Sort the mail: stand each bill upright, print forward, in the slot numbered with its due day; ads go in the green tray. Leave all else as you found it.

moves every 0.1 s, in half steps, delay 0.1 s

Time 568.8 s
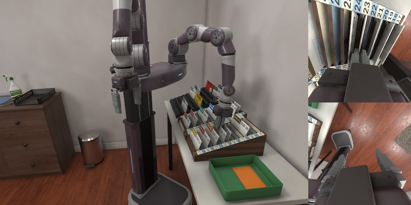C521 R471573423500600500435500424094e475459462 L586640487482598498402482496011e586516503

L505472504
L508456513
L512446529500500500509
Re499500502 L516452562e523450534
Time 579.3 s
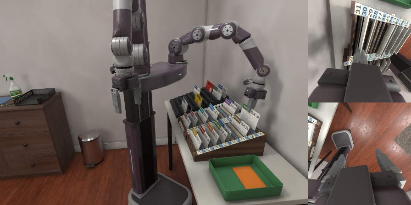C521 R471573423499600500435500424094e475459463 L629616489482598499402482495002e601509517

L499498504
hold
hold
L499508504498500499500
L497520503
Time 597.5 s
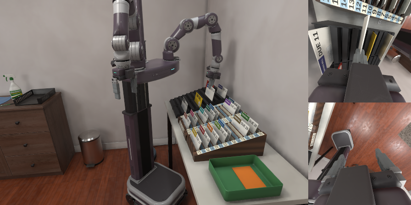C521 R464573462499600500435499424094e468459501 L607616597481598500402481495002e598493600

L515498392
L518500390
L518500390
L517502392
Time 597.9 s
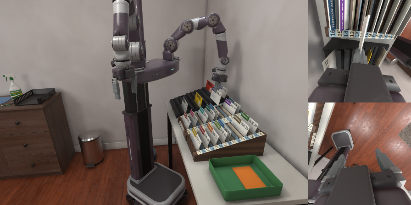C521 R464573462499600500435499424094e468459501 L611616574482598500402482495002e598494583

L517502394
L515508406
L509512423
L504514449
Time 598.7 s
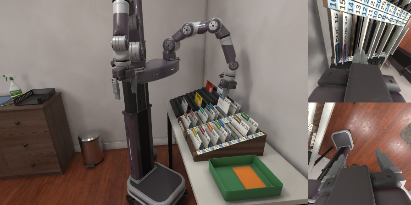C521 R464573462500600500435500424094e468459501 L614620547482598499402482495002e596502565

hold
L497508503
L496520505
L492534506
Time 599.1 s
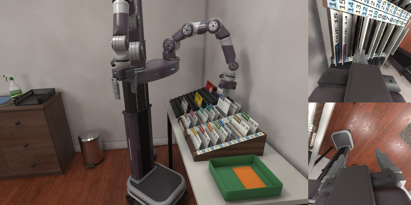C521 R464573462500600500435500424094e468459501 L614621547481598499402481495002e596503564

L491544503499500497500
L491544501
L491538501
L493524502
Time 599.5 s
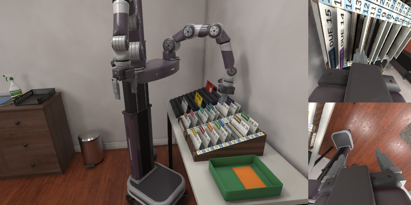C521 R464573462499600500435500424094e468459501 L613630548482598499402482496002e597509563

L496512501500500500510
L497502501500500500509
L499500502
hold
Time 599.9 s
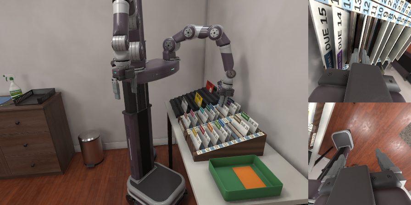C521 R464573462500600500435500424094e468459501 L612633548482598499402482496011e598512563

L499496502
L501486503
L503472503
L509456511
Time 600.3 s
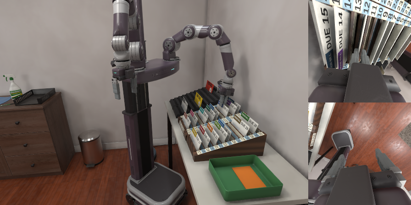C521 R464573461499600500435500424094e468459501 L612631548482598499402482496011e598512563

L516444524500500500509
L523448553
L531456581
L532468598
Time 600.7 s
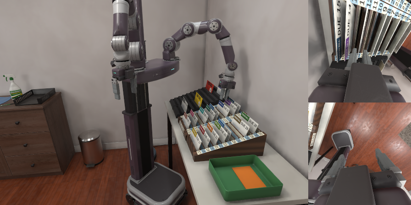C521 R464573461500600500435500424094e468459501 L616621555482598498402482495020e597503568

L532474604
L532480604
L534482605502500501500
L532484604
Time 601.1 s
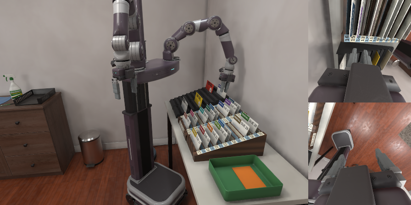C521 R464573462500600500435500424094e468459501 L624615577482598498402482495020e601498583

L532484606
L531486608
L530488604
L528494593
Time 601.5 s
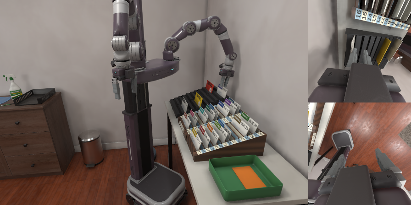C521 R464573462500600500435500424094e468459501 L631612599482598498402482495020e602498598

L522500576
L515506551
L508512528
L503508511
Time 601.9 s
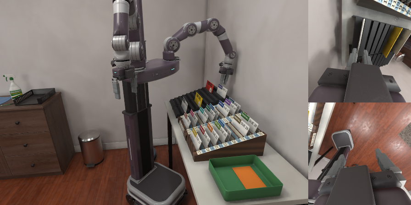C521 R464573462500600500435500424094e468459501 L636613613482598498402482495020e604501608

hold
hold
hold
hold
L496514501
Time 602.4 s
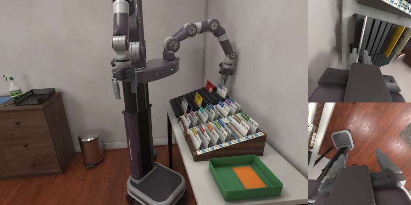C521 R464573462499600500435500424094e468459501 L636614614482598499402482495020e604502609

L494528500
L492534500
L490532499
L492522500
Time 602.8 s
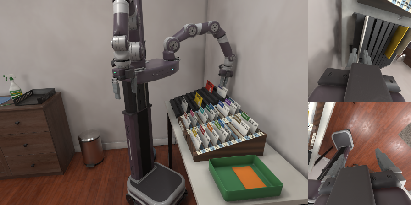C521 R464573462499600500435500424094e468459501 L635619614482598499402482495020e605506609

L494510500
L496502501
hold
L498498499500500500480
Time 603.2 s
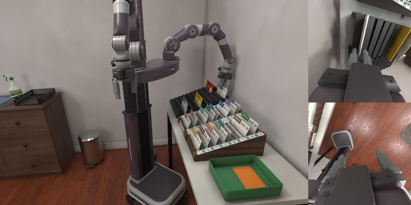C521 R464573462499600500435500424094e468459501 L634622614482598499402482495020e606508610

hold
hold
hold
hold
hold
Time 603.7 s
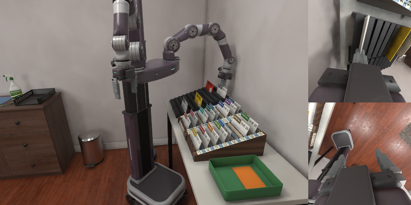C521 R464573462499600500435500424094e468459501 L634622614482598499402482495002e606508609

L499496502
L501484503
L504468501
L506442500
L506424494
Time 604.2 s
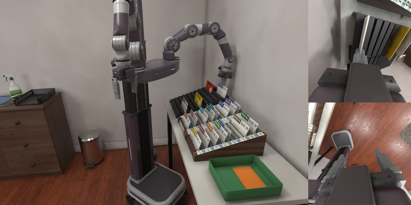C521 R464573462499600500435499424094e468459501 L635619614481598499402481495002e605506610

L496418474
L480426450
L468450423
L459476403
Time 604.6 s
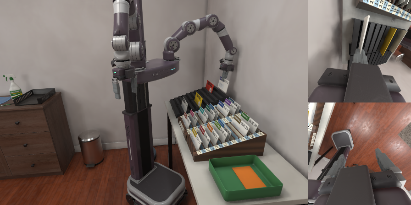C521 R464573462499600500435499424094e468459501 L634603609482598499402482495002e600493605

L456496392
L457506390
L458512393
L458514393
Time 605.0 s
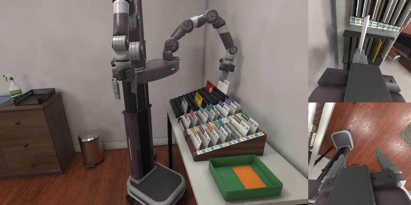C521 R464573462499600500435499424094e468459501 L626601587482598500402482495002e596488592

L456518394
L456524394
L456536400
L458548407
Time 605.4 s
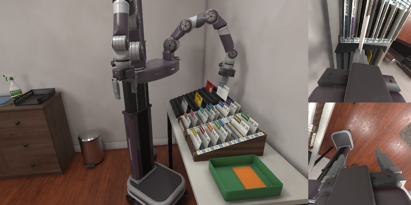C521 R464573462499600500435499424094e468459501 L617605564482598500402482495002e594489577

L463558430
L471562453
L482550478
L490534493
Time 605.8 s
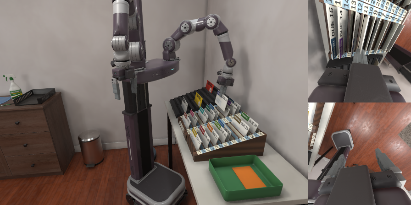C521 R464573461499600500435500424094e468459501 L610617549481598500402481495002e593498565

L494516500
hold
hold
hold
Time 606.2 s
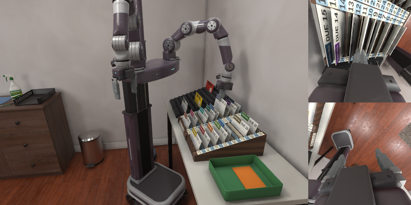C521 R464573462500600500435500424094e468459501 L608621547482598499402482495002e593502563

Re499500502 L499508502e508506494
L497520501
L495534503
L493540502
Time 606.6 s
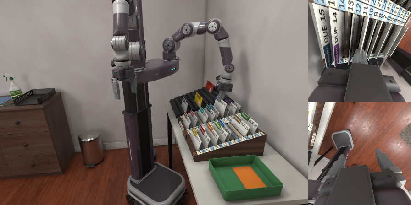C521 R464573461500600500435500424094e468459501 L608624547481598499402481495002e595503563

L491540501
L491536501
L493524502
L496512501499500497510
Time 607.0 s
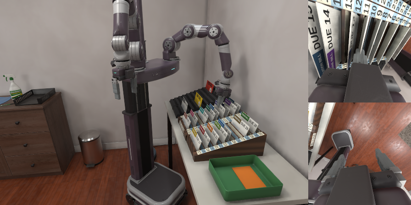C521 R464573461500600500435500424094e468459501 L607633547481598499402481495002e596511561

L497504501499500497509
L499500502500500500500
L499498502
L499496502
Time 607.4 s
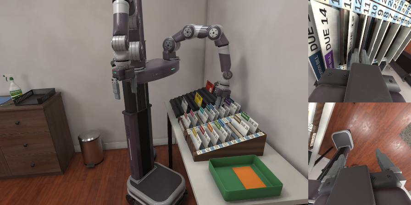C521 R464573462500600500435500424094e468459501 L606634547482598499402482495011e596512561

L502484501
L505470504
L508454515
L511446531500500500509
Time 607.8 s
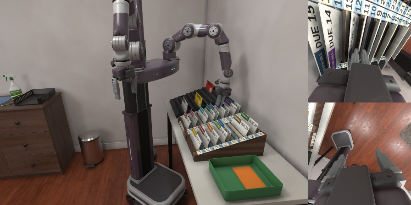C521 R464573461499600500435500424094e468459501 L607630548482598499402482495011e596510561

L514452561
L517464593
L518474610
L516482616
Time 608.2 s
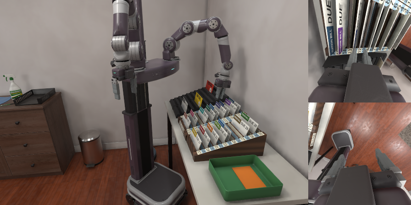C521 R464573461500600500435500424094e468459501 L611621562482598498402482495020e597500571

L514488616
L514490616
L514490616
L514492616
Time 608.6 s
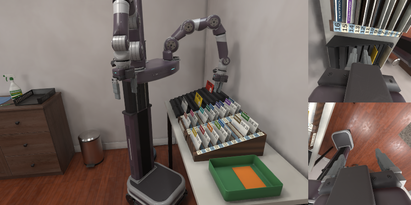C521 R464573462500600500435500424094e468459501 L615618586482598498402482495020e600497589

L513492617
L514490616
L514490616
L516492616
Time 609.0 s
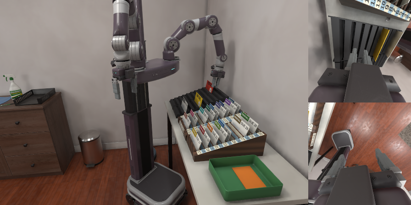C521 R464573462500600500435500424094e468459501 L618616611482598498402482495020e600496606

L516492616
L516490616
L514494616
L515496614
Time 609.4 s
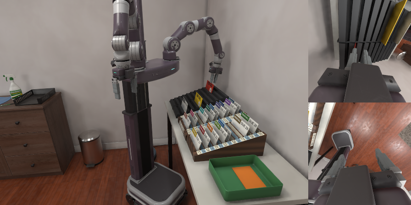C521 R464573462500600500435500424094e468459501 L622614635482598498402482495020e598498622

L512500602
L508506587
L505510558
L501512532
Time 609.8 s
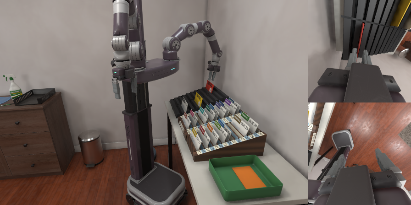C521 R464573462500600500435500424094e468459501 L624615656482598498402482495020e596504634

L501508511
L499504502
hold
hold
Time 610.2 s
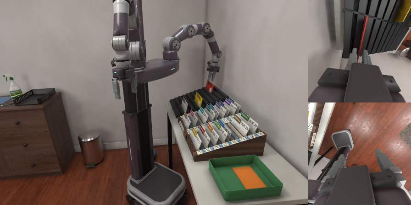C521 R464573462499600500435500424094e468459501 L624617658482598499402482495020e596507637

hold
hold
L499498497
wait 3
L494512498
